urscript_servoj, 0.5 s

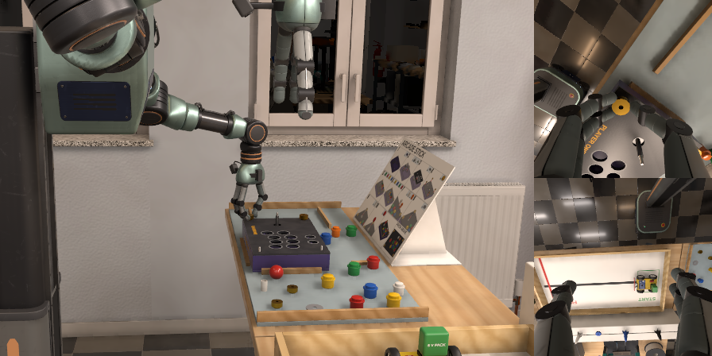R joints 28 98 125 -67 109 127, 330 -398 534, 0 0 -100, 0 100 0, 126, tips 0 -75 146, 12 74 147, -12 74 147. L joints 1 53 64 55 -76 -167, 378 624 82, 0 0 -100, 83 56 0, 18, tips 0 17 145, 12 -17 146, -12 -18 147. Torso joints 906. Base. Camera 180 -1311 649, 12 96 -23, 99 -12 2
servoj([0.4942, 1.7021, 2.1874, -1.1715, 1.8975, 2.2203]) # right
rq_move(0) # right
set_thumb([0.000, -0.075, 0.146]) # right
set_index([0.012, 0.074, 0.147]) # right
set_middle([-0.012, 0.074, 0.147]) # right
servoj([0.0207, 0.9174, 1.1164, 0.9597, -1.3193, -2.9180]) # left
rq_move(220) # left
set_thumb([0.000, 0.017, 0.145]) # left
set_index([0.012, -0.017, 0.146]) # left
set_middle([-0.012, -0.018, 0.147]) # left
set_torso([0.906])
set_base([0.000, 0.000, 0.0000])

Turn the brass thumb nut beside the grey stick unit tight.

servoj([0.4954, 1.7011, 2.1878, -1.1715, 1.8989, 2.2213]) # right
servoj([0.0166, 0.9208, 1.1157, 0.9664, -1.3185, -2.1103]) # left
rq_move(195) # left
set_thumb([0.000, 0.024, 0.145]) # left
set_index([0.012, -0.024, 0.146]) # left
set_middle([-0.012, -0.023, 0.147]) # left
